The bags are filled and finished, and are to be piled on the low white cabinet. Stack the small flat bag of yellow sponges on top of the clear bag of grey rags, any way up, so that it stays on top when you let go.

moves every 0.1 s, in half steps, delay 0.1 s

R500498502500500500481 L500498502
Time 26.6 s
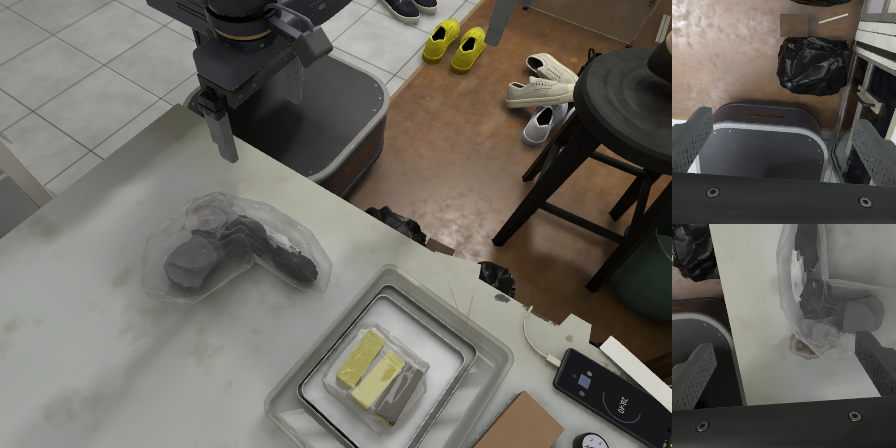C558 R482597348500600500443500418110e448486396 L568595401500600500443500418110e549500468

R506504494496500502500
R518512480492502506463
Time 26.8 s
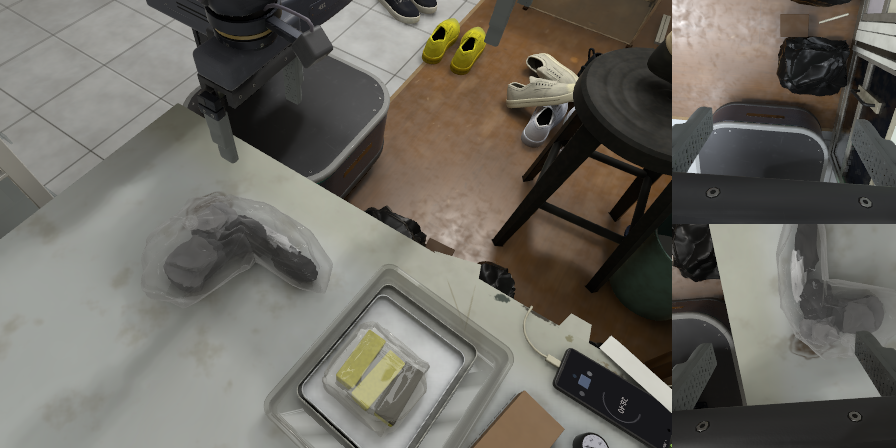C558 R483598348499600499442499418110e449486395 L568595401500600500443500418110e549500468

R531524465488504510500
R543532451484504512460
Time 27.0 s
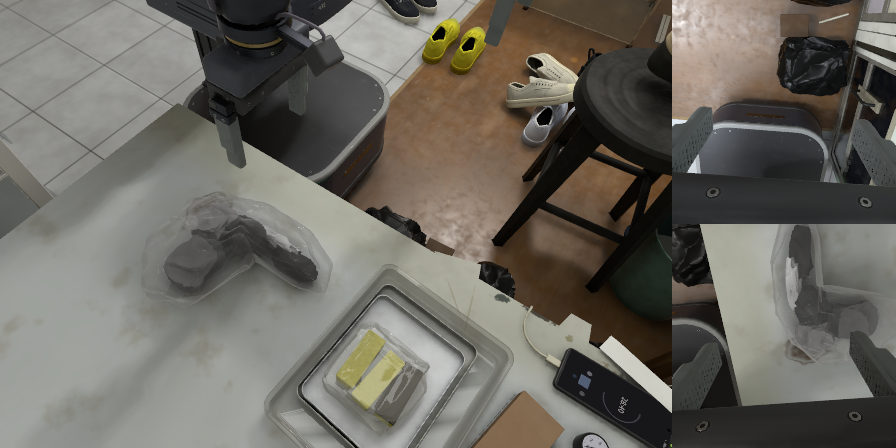C558 R486600344496600495441494419087e452488391 L568595401500600500442500418110e549500468

R553540441482504514467
R558544435480504514477
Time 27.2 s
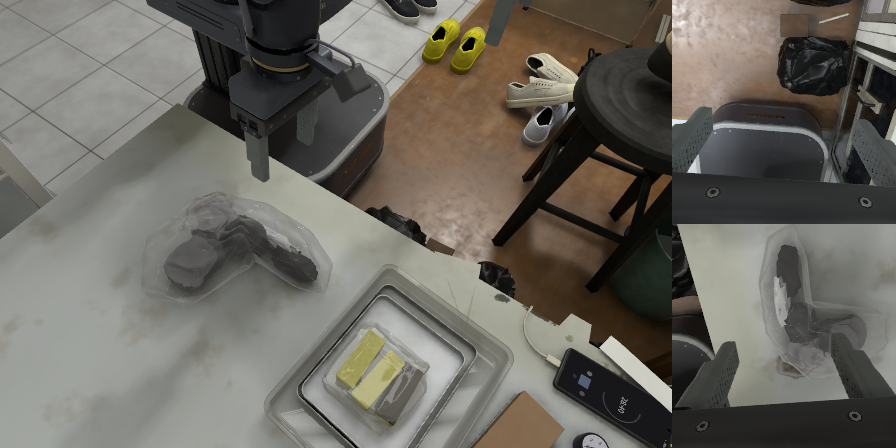C558 R492605337490599489441485421059e460492385 L569595401500600500442500418110e549500468

R562546431480504516500
R562546429480504516500
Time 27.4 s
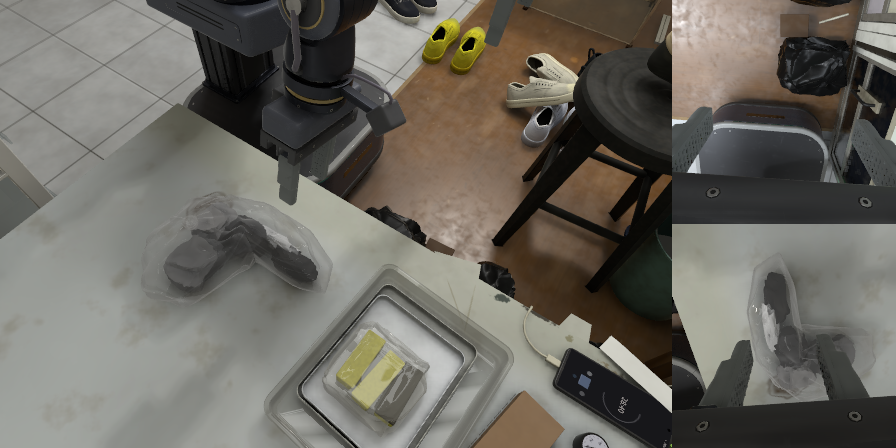C558 R498610330484597482441476423050e470497380 L568595401500600500442500418110e549500468

R564548429478504515500
R560548433478504513500
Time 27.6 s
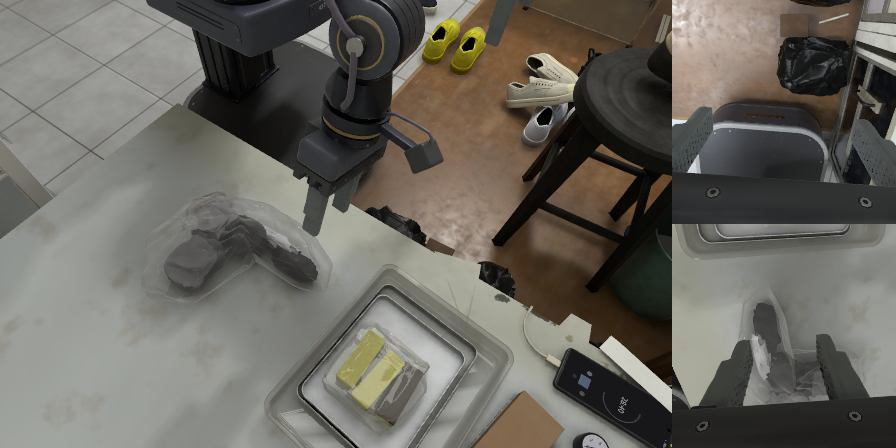C558 R503614323480595477441469425050e475500377 L569595401500600500442500418110e549500468

R558552435480504514500
R558556435482504514500
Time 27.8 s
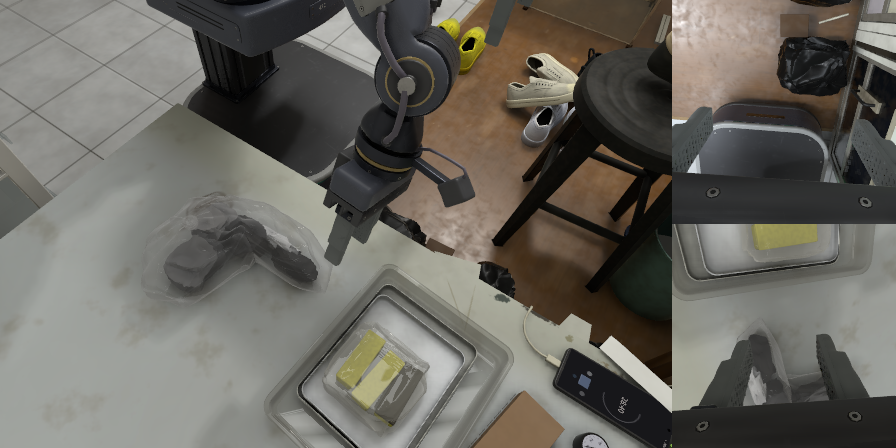C558 R511621314473591469442459430050e490511373 L569595401500600500442500418110e549500468

R555558439482504512500
R549554445484504512500
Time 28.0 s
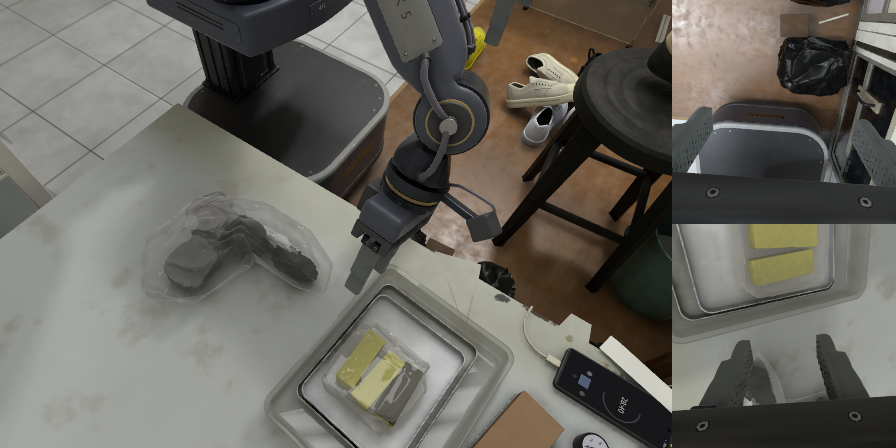C558 R518628307468587464443452434050e499521370 L569595401500600500442500418110e549500468

R537546457488502508500
R527536469
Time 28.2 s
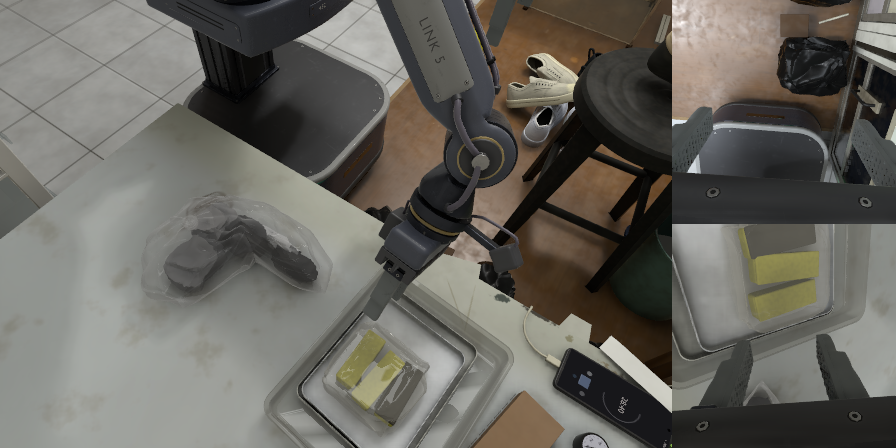C558 R522634302464585460444447436050e505531369 L569595401500600500442500418110e549500468

R514520482496500502500
R506506494
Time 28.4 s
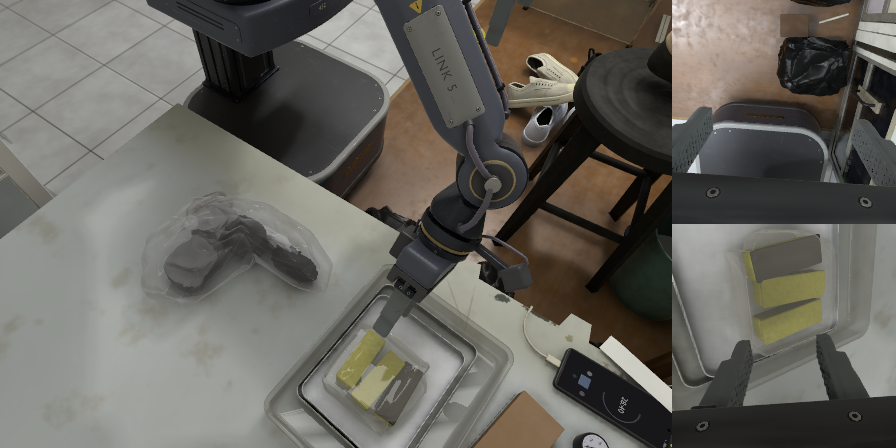C558 R524636300464584460444446437050e506533368 L569595401500600500442500418110e549500468

R502500500
hold
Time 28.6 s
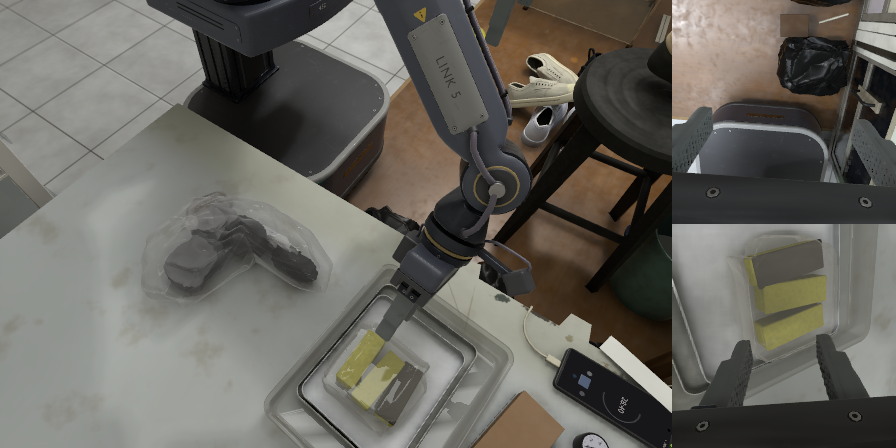C558 R524637300463584459445445437050e507536368 L568595401500600500442500418110e549500468

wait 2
R500496502
R500494502
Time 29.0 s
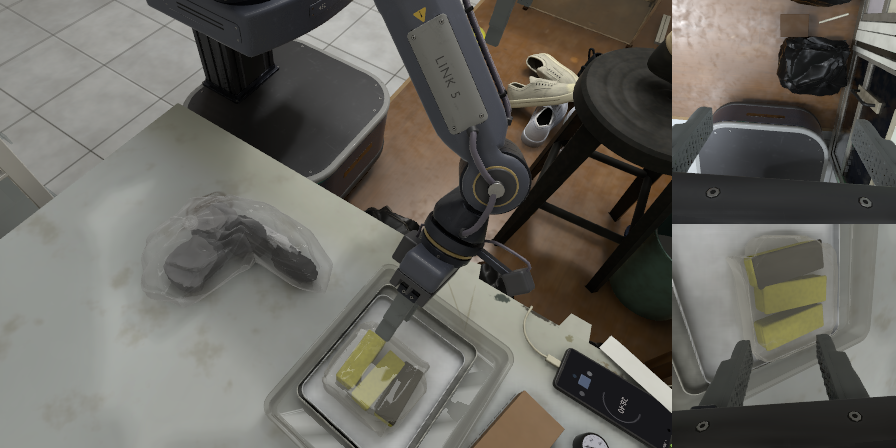C558 R524637300463584459445445437050e507536368 L568595401500600500442500418110e549500468

hold
hold
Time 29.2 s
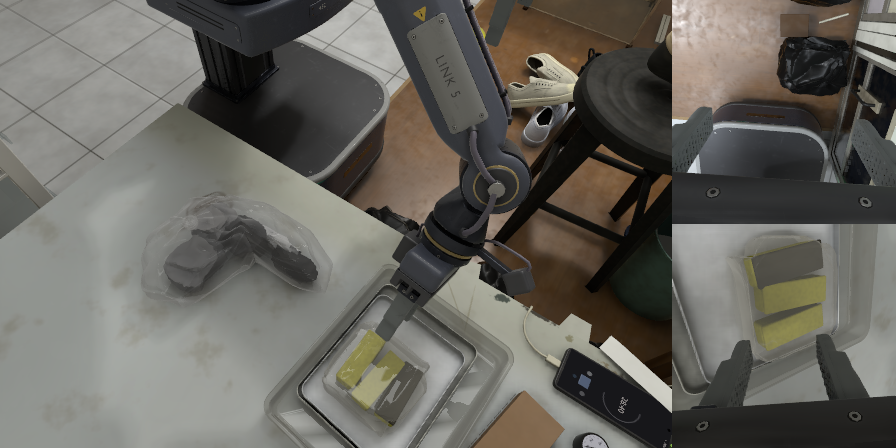C558 R524637300464584459445445437050e507535368 L568595401500600500442500418110e549500468

hold
R502506496
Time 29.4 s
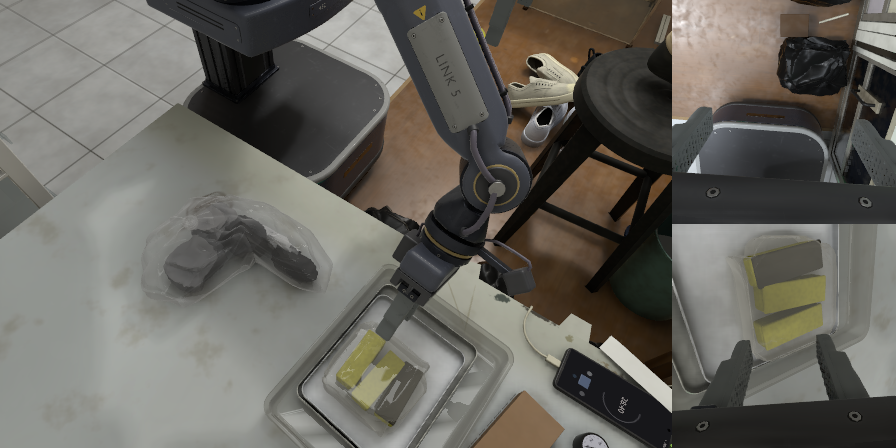C558 R524636300464584459445445437050e507535368 L568595401500600500442500418110e549500468

R506518488
R510530482
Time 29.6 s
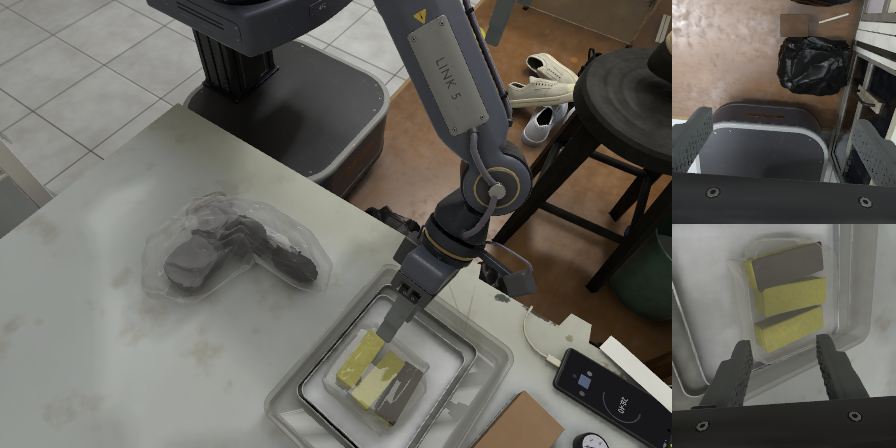C558 R525639298464584459445445437050e507538368 L568595401500600500442500418110e549500468

R513534478
R508536480
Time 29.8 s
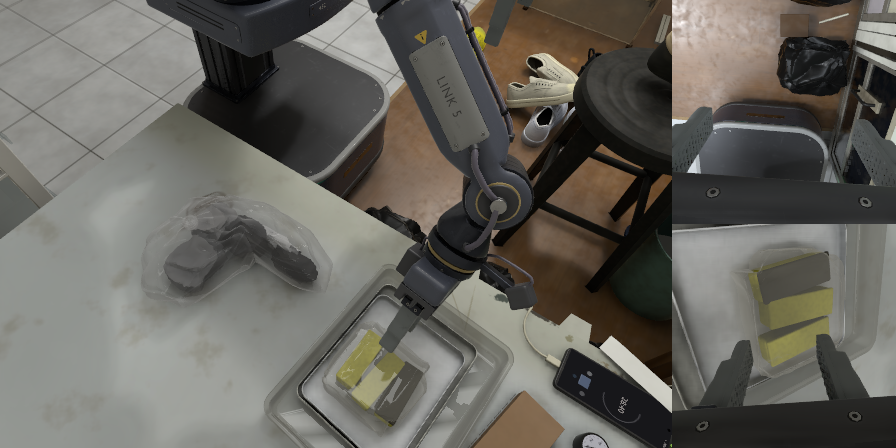C558 R526642296463584459445445437050e508544366 L569595401500600500442500418110e549500468

R502534486500498498500
R496526488
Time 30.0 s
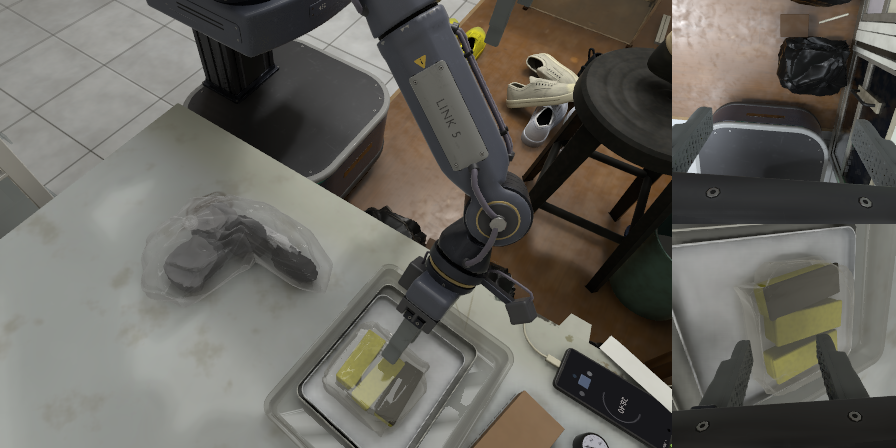C558 R526646294464584459445445437050e508548365 L569595401500600500442500418110e549500468

R494518490
R492510492
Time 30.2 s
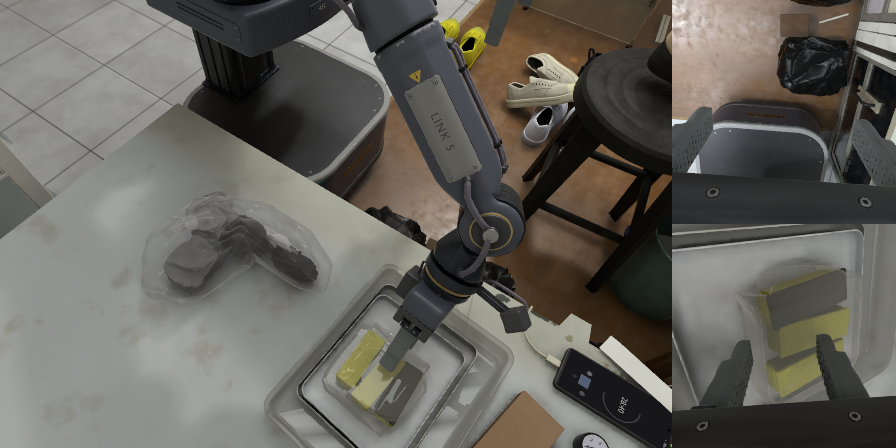C558 R526649292464584459445446437050e508551364 L568595401500600500442500418110e549500468

R492508494
hold
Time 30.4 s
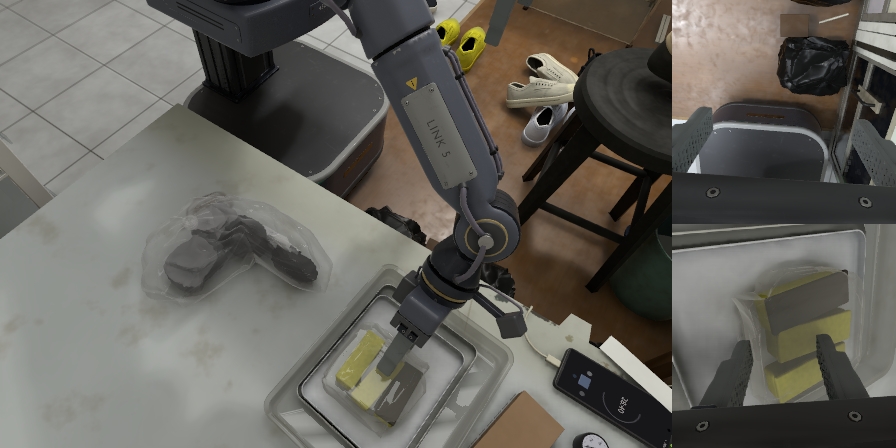C558 R525650292464584459445446437050e507552364 L568595401500600500442500418110e549500468

hold
R498498502500500500490
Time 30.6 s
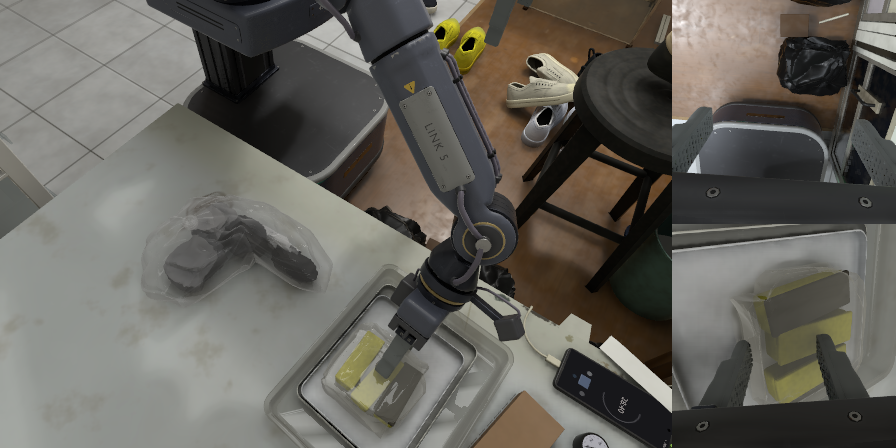C558 R525650292464584459445446437050e507552364 L568595401500600500442500418110e549500468

R498498502500500500490
R500498502500500500490
hold
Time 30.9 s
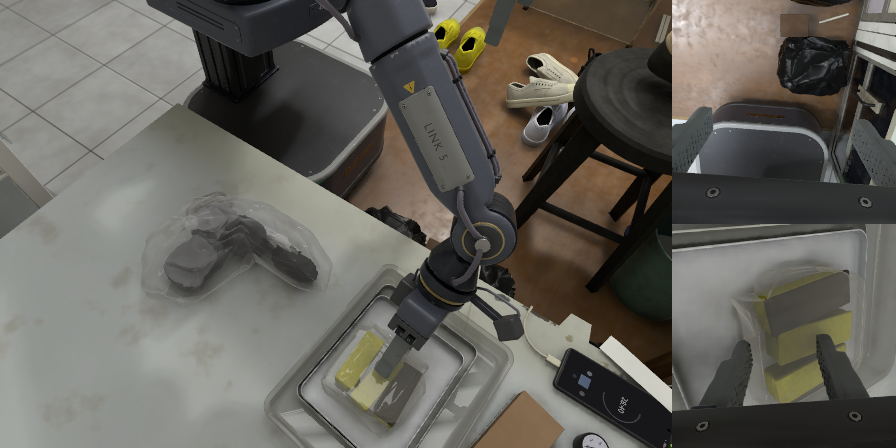C558 R525650292464584459445446437048e507552364 L568595401500600500442500418110e549500468

R500498502500500500490
R500498502500500500490
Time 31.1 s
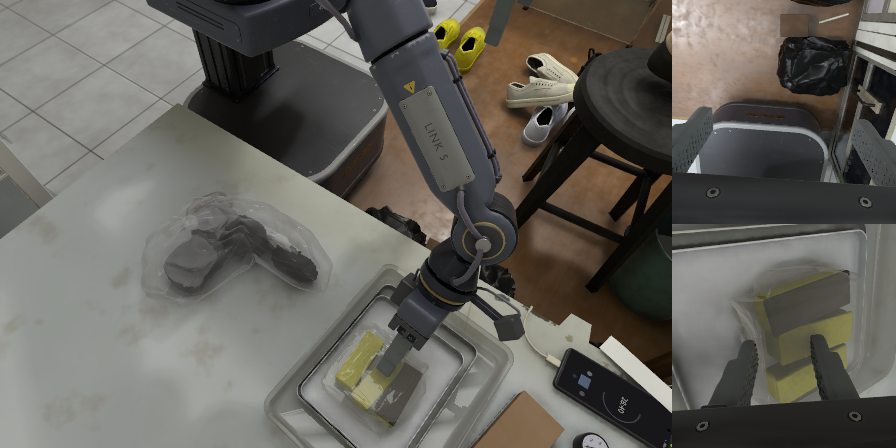C558 R525650292464584459445446437035e507552364 L568595401500600500442500418110e549500468

R498498502500500500490
R498498502500500500490
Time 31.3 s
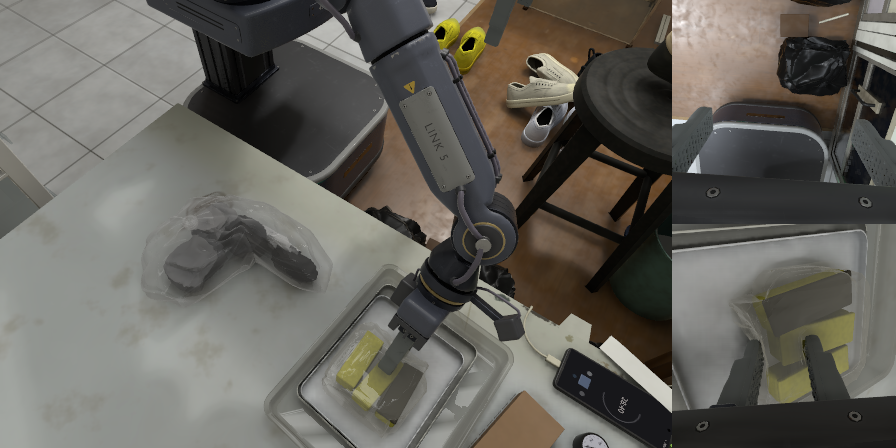C558 R525650292464584459445446437027e507552364 L568595401500600500442500418110e549500468

R500496500500500500490
hold
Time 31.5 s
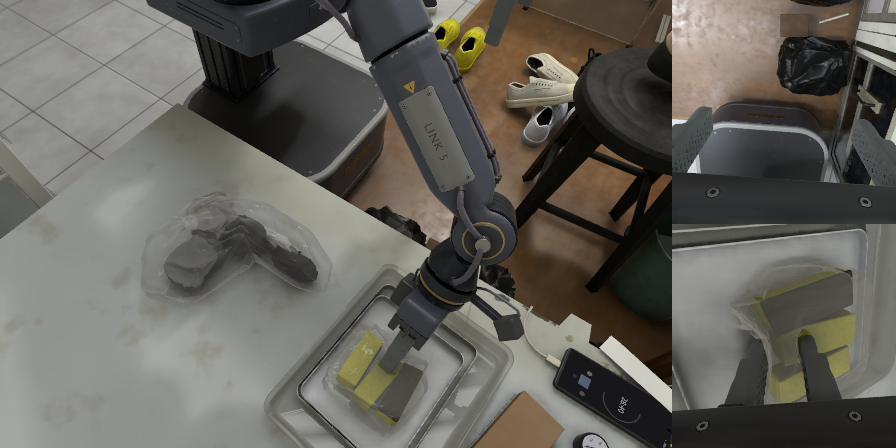C558 R525650292464584459445446437020e507552364 L568595401500600500442500418110e549500468

R500498502498500500494
hold
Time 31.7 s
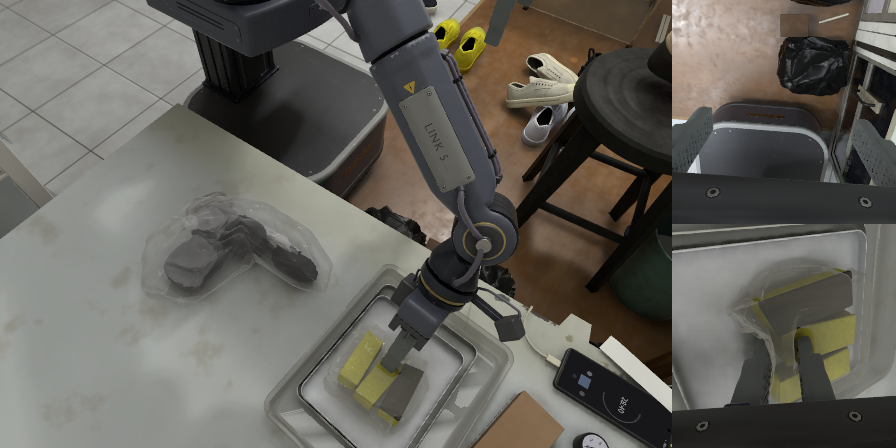C558 R525650291464584459445446437020e507552364 L568595401500600500442500418110e549500468

R500498502500500500500
hold
